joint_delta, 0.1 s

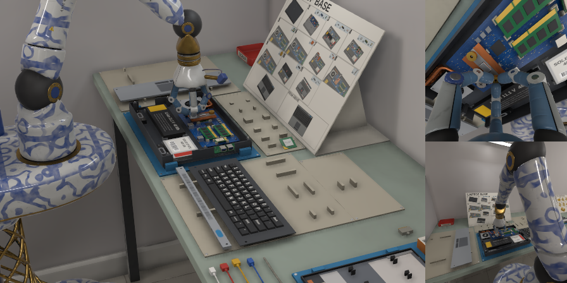R joints -38 22 -42 119 19 46 145, 443 9 24, 0 -1 -100, -94 -33 1, 10, tips 0 -13 133, 10 6 134, -12 6 134. Torso joints 448. Base. Camera -65 -1623 832, 29 84 -46, 94 -34 -3

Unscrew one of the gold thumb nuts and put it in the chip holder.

R520494525501486494408490t500504498i495497496m505497496
